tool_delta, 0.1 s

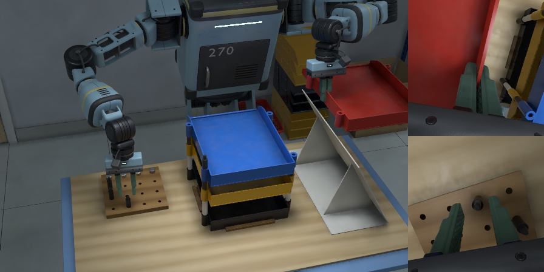R -242 1146 1224, 4 97 -25, -99 0 -15, 32. L 377 902 1388, 6 97 -25, -97 0 -23, 3. Base. Camera 1240, 0 60 80, 100 0 0

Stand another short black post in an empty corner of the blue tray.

R494501522500501500500 L500500499501500500498 B500500500
